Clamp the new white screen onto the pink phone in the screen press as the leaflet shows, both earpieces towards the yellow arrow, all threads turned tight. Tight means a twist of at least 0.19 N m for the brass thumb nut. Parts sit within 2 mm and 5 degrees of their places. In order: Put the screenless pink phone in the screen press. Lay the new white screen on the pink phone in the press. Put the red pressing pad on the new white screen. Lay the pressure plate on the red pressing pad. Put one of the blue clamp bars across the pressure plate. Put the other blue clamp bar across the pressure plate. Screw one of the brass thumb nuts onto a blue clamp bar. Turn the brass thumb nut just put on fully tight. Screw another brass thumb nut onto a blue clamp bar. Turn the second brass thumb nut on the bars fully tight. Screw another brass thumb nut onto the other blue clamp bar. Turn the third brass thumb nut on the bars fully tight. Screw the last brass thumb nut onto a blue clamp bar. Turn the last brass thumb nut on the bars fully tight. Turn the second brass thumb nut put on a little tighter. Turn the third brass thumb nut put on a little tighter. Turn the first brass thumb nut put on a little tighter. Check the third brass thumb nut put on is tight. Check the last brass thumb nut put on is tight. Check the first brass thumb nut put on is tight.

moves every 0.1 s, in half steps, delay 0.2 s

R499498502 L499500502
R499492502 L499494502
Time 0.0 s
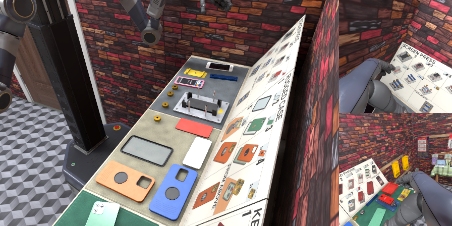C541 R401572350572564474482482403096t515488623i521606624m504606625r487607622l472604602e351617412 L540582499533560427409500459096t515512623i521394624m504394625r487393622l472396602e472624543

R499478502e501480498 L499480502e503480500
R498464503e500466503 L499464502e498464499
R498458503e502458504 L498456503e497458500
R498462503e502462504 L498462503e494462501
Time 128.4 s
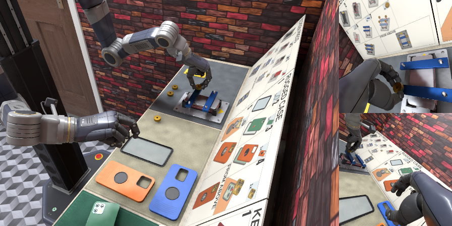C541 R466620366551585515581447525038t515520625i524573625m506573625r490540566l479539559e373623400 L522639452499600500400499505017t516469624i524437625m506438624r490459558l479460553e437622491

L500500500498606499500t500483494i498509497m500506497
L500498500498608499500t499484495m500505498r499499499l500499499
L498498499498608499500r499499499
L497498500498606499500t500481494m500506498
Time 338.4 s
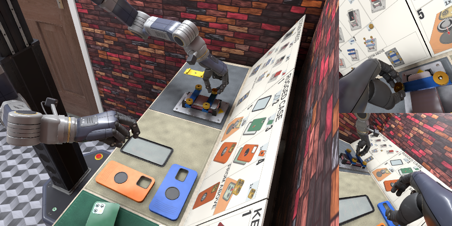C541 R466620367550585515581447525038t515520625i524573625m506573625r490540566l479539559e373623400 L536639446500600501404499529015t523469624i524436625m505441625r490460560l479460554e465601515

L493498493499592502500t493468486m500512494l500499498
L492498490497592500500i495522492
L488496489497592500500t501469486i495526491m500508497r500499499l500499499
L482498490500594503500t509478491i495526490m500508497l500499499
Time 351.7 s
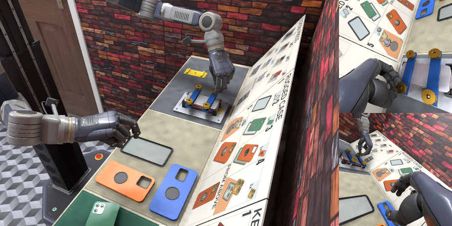C541 R466620367550585515581447525038t515520625i524573625m506573625r490540566l479539559e373622400 L537638445501600499470501595010t506460620i524435625m506437624r490459561l479460556e473589521

Lt506508501i499499500r500500502
L498500499500496500500t502499500r500499502
L498500499500468500500t499494500i500501500
L497500500502436501500e479510517
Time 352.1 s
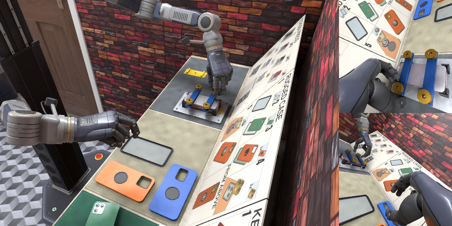C541 R466620367550585515581447525038t515520625i524573625m506573625r490540566l479539559e373622400 L536639445500600500470500595041t516484625i524428625m506428625r490461564l478460558e472589521

L497498500500420500500r500499501l501501501
L497496500500414500500
L497498498500412500500r500500501
L498498496501408498500
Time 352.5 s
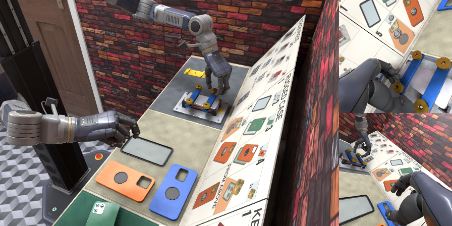C541 R466620367550585515581447525038t515520625i524573625m506573625r490540566l479539559e373622400 L536639445500600500430500571035t515478624i524428625m506428625r490460566l479461559e467593523

L498498499501404498500e508534442
L500498500500400500500
L499498502500416500500
L496500499503454500500
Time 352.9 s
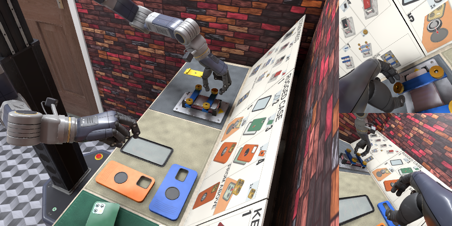C541 R466620366550585515581447525038t515520625i524573625m506573625r490540566l479539559e373623399 L536639445500600499400500509035t515478624i524428625m506428625r490460566l479461560e468601511

hold
hold
hold
Lt500495500i500505500m500505500
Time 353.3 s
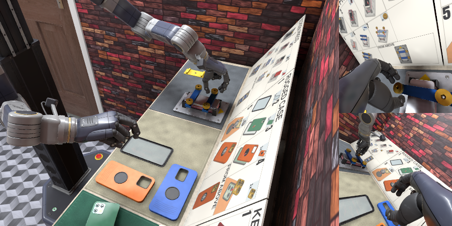C541 R466620366550585515581447525038t515520625i524573625m506573625r490540566l479539559e373623400 L536639445500600500402500479035t515478624i524428625m506428625r490460566l479461560e469602506

hold
Lt500495500i500505500
Lt500496500i500505500m500505500
Lt500496500i500505500m500505500
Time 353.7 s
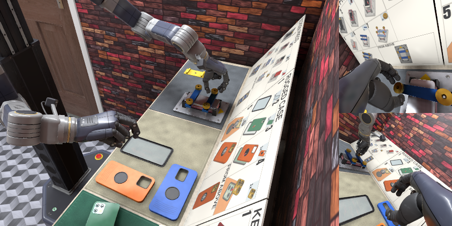C541 R466620366550585515581447525038t515520625i524573625m506573625r490540566l479539559e373623400 L536639445500600500402500479027t515474624i524432625m506432625r490460566l479461560e470602506

Lt500496500i500505500
Lt500501500i500501500m500505500
Lt501490497i499505498m500504498r500500499l500500499
Lt502477492i498511496m500510495r500500497l500500498
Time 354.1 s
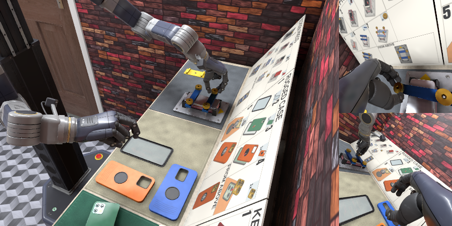C541 R466620366550585515581447525038t515520625i524573625m506573625r490540566l479539559e373623400 L536639445500600500402500479019t515471624i524437625m506437625r490460566l479461559e470602506

L497498500t503471489i498514495m499512494l501500497
L497498500500514500500t502476491i498512496m500510495r500500497e500492514
L499498502500550500500r500500497l501500497
L499498502499580502500t502477492i498513496m500510496r500500497
L498498499497590500500t500474490i498515495m499511495r500500497l500500498e486474561
L498498496498592499500t496471488i497518494m500512495r500500497l500500498
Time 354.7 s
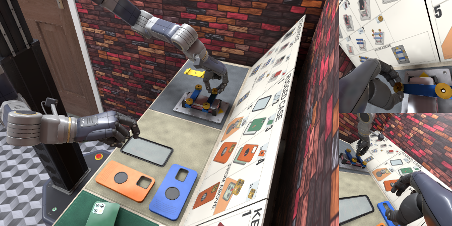C541 R466620366550585515581447525038t515520625i524573625m506573625r490540566l479539559e373622400 L536639446500600501400500504017t519469624i524436625m506438624r490460562l479461556e467600514

L495498494500592500500t493468486i496520493l500500498
L495498494500590500500i496521492r500499497l500499498
L491498491497588500500t494469486l500499498
L488496489499588502500t502470487i497526491m500507497
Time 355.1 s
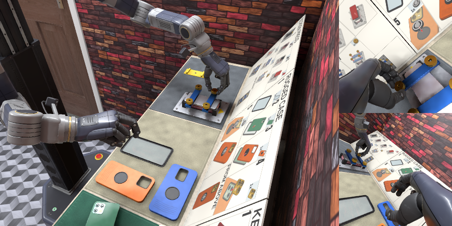C541 R466620367550585515581447525038t515520625i524573625m506573625r490540566l479539559e373622400 L537639447500600501425499566014t518467624i523434626m506443623r491461559l479461553e468591524

L482498490500590503500t511477490i497523493m499508497r499499499l500499499
L481502496500594503500t509486494i498521493
L482502502500596503500t510486493i498519492m499512494r499498499l500499499
L482502505502590504500t510484493i497521492m499513494l500499499e553468435
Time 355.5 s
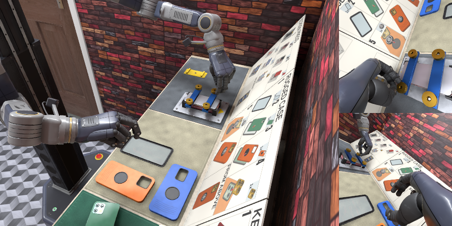C541 R466620366550585515581447524038t515520625i524573625m506573625r490540566l479539559e373622400 L538638445501600500472500596000t508449617i523440625m506445623r490459557l479460552e474587521

L484502509502556504500m499514493e535474456
L486504510t510484492r500499499
L491504513503504502500t510484492i498519492m502516491
hold
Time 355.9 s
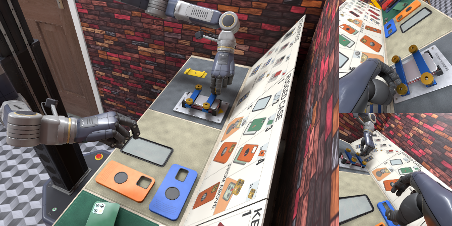C541 R466620366550585515581447524038t515520625i524573625m506573625r490540566l479539559e373622400 L537638443501600499530501595000t508448618i521443625m502443625r490458556l478458551e484581510

Lt510485493i499517493r500499500
L499508516t505496498i499506497m498510494r500501502l500501501
Lt503516505i500491501m498498498r500501504l501502505
Lt502529507i500483502m499488500r500502508l501502508
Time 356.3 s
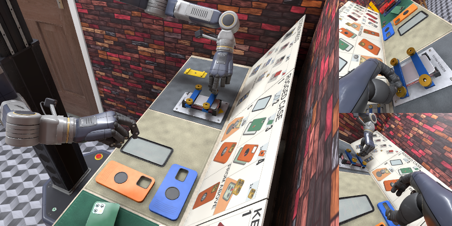C541 R465620366551585516581447525038t515520625i524573625m506573625r490540566l479539559e373622400 L536637443501600499531501595000t513447618i524449624m509442626r490457556l478458551e484581510

Lt502529506i501483502m500487500r500501505
Lt501525504i501481502m499488501
Lt501528504i500491500m499495500r500500502l500500502
Lt501530505i499497500
